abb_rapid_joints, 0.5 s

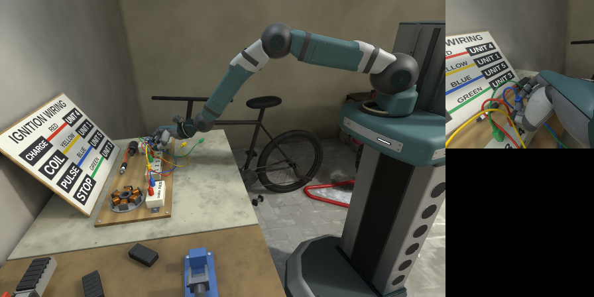R joints 28 67 76 -28 65, 766 -338 892, 81 19 -56, 26 -96 5, 2, tips 17 34 106, 18 58 107, 6 45 63. Torso joints 672. Base. Camera 727 556 1327, -24 -85 -47, -96 29 -5
MoveAbsJ [28.3,67.2,75.9,-28.4,65.5], vmax, fine, tool0;
g_MoveTo 2.1;
Set_thumb [17.4,34.1,106.2];
Set_index [18.4,57.8,107.5];
Set_middle [6.3,44.6,63.1];
Set_torso [672.4];
Set_base [0.0,0.0,0.0];

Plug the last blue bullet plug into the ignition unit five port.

MoveAbsJ [28.3,69.1,75.1,-30.4,65.6], vmax, fine, tool0;
g_MoveTo 0.0;
Set_thumb [19.6,51.8,95.8];
Set_index [22.4,40.8,96.5];
Set_base [-0.1,0.0,0.0];
